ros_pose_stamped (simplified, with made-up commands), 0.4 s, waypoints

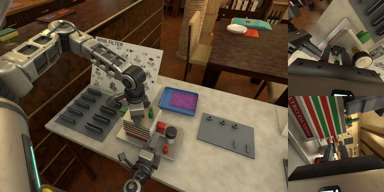R 426 80 96, 86 51 0, 1 0 100, 21. L 390 167 149, 0 0 -100, 44 90 0, 32. Base. Camera 192 -179 662, 40 59 -70, 82 -57 -1
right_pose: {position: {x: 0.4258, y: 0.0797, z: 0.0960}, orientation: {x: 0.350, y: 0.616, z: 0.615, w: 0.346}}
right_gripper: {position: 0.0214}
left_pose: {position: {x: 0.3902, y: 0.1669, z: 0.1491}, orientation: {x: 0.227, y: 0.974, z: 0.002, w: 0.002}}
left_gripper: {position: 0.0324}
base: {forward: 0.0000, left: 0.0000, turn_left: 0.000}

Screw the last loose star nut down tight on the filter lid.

right_pose: {position: {x: 0.4257, y: 0.0800, z: 0.0969}, orientation: {x: 0.350, y: 0.614, z: 0.617, w: 0.347}}
left_pose: {position: {x: 0.3905, y: 0.1674, z: 0.1485}, orientation: {x: 0.455, y: 0.891, z: 0.002, w: 0.002}}
left_gripper: {position: 0.0004}
base: {forward: 0.0001, left: -0.0001, turn_left: 0.000}
